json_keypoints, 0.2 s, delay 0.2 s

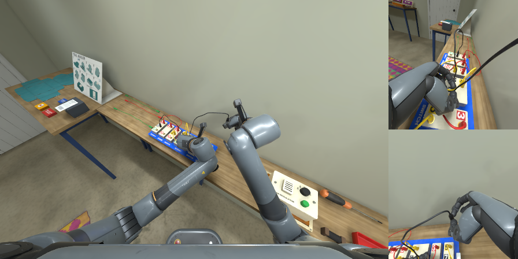R 519 -140 230, 47 55 -70, 64 -75 -16, 0, tips 17 36 107, 25 57 109, 6 45 64, -14 43 57. L 562 30 75, 68 -21 -70, -16 -98 14, 0, tips 17 -33 108, 24 -52 109, 6 -44 74, -13 -40 66. Base. Head 0 48. Camera 129 0 622, 67 0 -74, 0 -100 0
{"right": {"points": [463.2, -205.6, 313.1, 512.9, -132.7, 231.2, 525.7, -147.7, 228.0], "thumb": [17.1, 35.9, 107.4], "index": [24.8, 56.9, 109.3], "middle": [5.6, 45.3, 63.6], "ring": [-13.6, 42.8, 56.6]}, "left": {"points": [480.0, 54.8, 159.1, 560.4, 19.8, 76.5, 563.6, 39.4, 73.7], "thumb": [17.4, -32.9, 108.1], "index": [24.4, -52.1, 109.4], "middle": [5.6, -43.9, 74.3], "ring": [-13.1, -40.2, 66.1]}, "base": [0.0, 0.0, 0.000], "head": [-0.001, 0.836]}

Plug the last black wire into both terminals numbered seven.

{"right": {"points": [463.5, -205.8, 312.9, 513.2, -132.8, 231.0, 526.0, -147.9, 227.8], "thumb": [19.7, 47.2, 102.1], "index": [23.9, 44.3, 101.4], "ring": [-13.3, 42.0, 56.2]}, "left": {"points": [480.0, 54.9, 152.3, 560.3, 19.9, 69.7, 563.5, 39.9, 66.8], "thumb": [17.9, -43.5, 104.0], "index": [23.4, -44.2, 104.3], "middle": [5.6, -44.0, 69.0], "ring": [-13.2, -40.2, 60.9]}, "base": [0.0, 0.0, -0.001]}
